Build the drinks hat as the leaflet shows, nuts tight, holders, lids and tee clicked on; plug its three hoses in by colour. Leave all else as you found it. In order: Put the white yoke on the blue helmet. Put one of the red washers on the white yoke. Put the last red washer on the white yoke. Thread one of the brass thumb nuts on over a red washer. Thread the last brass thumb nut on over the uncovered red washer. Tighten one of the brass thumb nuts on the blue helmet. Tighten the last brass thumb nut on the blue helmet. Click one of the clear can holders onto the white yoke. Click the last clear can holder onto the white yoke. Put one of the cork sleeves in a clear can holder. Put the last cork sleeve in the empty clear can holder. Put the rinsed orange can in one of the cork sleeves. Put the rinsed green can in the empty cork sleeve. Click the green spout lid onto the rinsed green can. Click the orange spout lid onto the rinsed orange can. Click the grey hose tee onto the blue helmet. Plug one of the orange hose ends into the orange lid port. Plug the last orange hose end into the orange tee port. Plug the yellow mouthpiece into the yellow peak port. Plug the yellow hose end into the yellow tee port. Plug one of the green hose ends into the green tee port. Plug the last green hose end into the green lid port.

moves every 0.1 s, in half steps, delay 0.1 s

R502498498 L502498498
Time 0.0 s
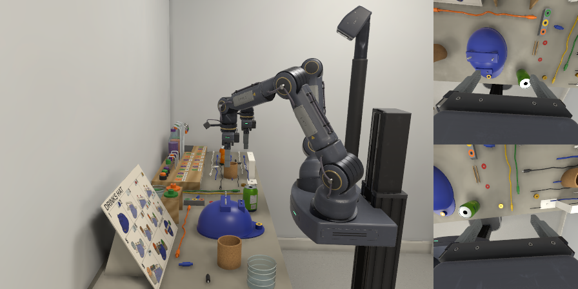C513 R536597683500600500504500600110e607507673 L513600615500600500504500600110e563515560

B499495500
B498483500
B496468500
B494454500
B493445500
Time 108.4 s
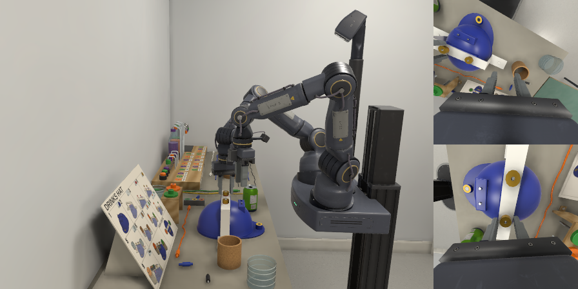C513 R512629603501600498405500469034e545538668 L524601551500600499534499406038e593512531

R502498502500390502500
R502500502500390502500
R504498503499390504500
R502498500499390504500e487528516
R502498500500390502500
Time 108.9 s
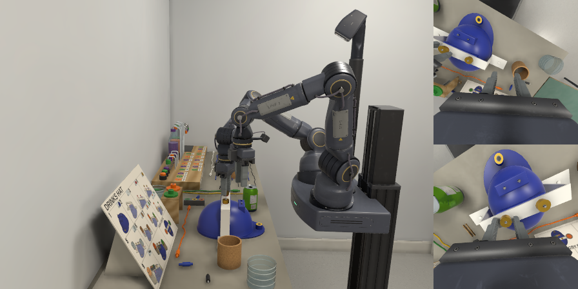C513 R512629603500600498474498403034e541544672 L524601551500600499534499406038e593511531

R502500502500392502500
R502498502500396502500
R504500503500432502500
R502498500500476500500
R502498500500496500500
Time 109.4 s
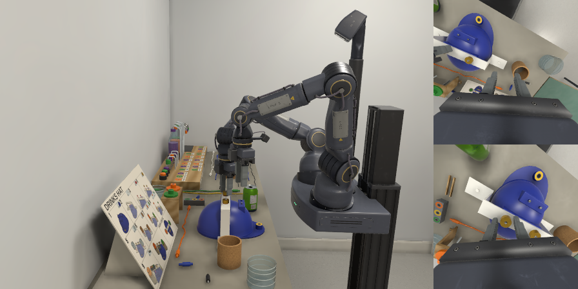C513 R512629603500600498558498418034e538550675 L524601551500600499534499406038e593512531

R502498500500500500466
hold
hold
hold
hold
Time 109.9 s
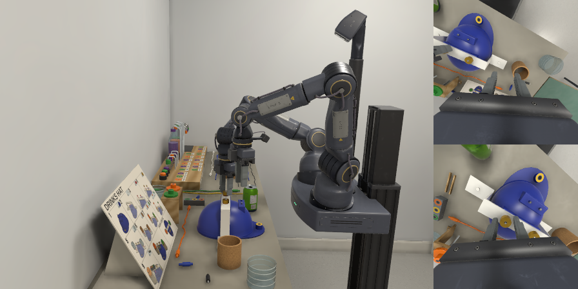C513 R512628603500600498559499419027e538550675 L524601551500600499534499406038e593512531

hold
R502498500500508500500
R502498500500544500500e500496498
R502498500500584500500
R502500500500606498500
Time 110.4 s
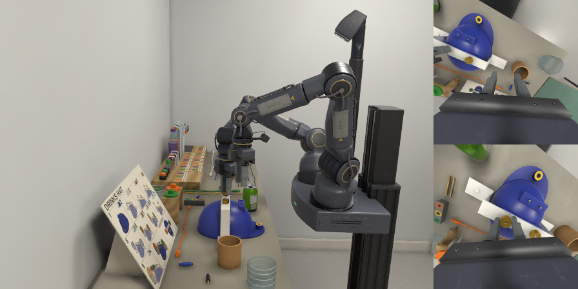C513 R512628603500600499549499413025e539550675 L524601552500600499534499406038e593512531

R502500502498612498500
R502500502498610498500
R502500502500610498500e510482487
R502500502498608498500
R502500502500612498500
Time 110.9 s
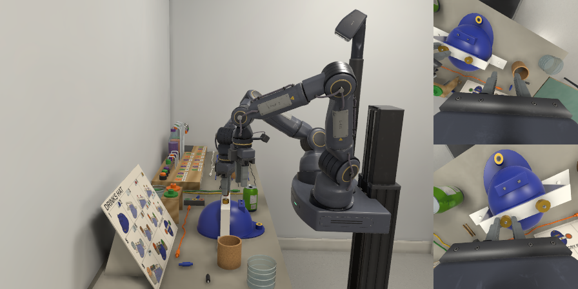C513 R512629603500600498456499410025e542543671 L524601551500600499534499406038e593511531

R502500502500612498500
R502500502500612498500
R502500502501610496500
R502500502501608496500e511486483
R502500502501608496500
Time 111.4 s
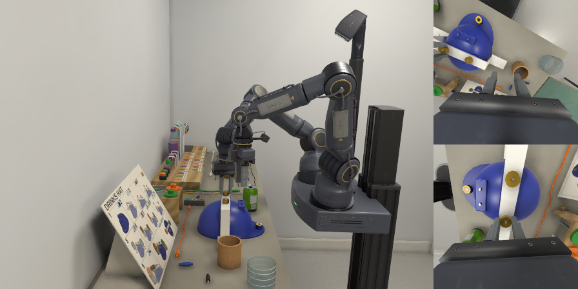C513 R512629603500600498401500489025e546537667 L524601551500600499534499406038e593512531

R504500503500612498500
R504500503500612498500
R504500503501608496500
R504500503499608496500
R504500503499612496500
